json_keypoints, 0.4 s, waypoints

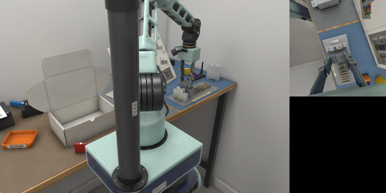R 277 -490 94, 0 0 -100, 100 0 0, 43. Base. Camera -419 376 617, 67 -56 -49, -65 -76 0
{"arm": {"points": [277.2, -489.5, 213.6, 245.1, -490.0, 93.7, 308.5, -489.9, 93.5]}, "base": [0.0, 0.0, 0.000]}

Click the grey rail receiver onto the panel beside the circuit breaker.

{"arm": {"points": [277.7, -486.5, 210.3, 250.5, -487.1, 90.3, 304.2, -487.0, 90.2]}}
